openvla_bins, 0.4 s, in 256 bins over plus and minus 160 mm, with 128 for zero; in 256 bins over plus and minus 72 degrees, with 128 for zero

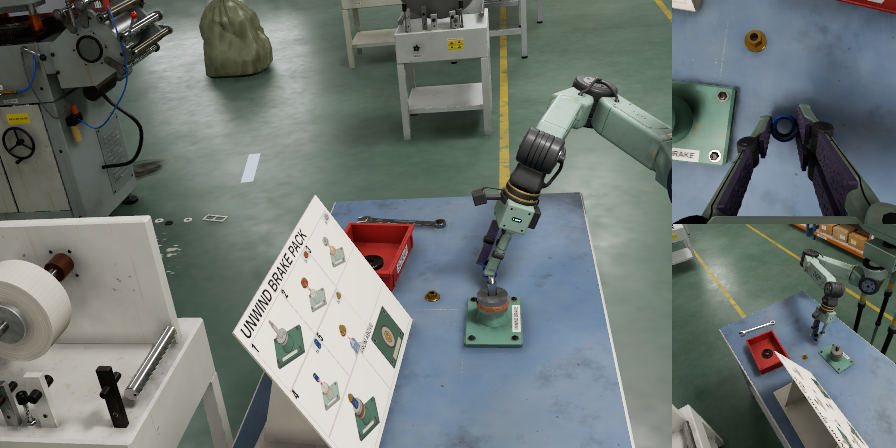R 300 75 1535, -28 85 46, 8 -46 89, 26. Base. Camera 830, -13 -89 -44

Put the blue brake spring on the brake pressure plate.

117 108 69 126 114 121 38 128 128 128
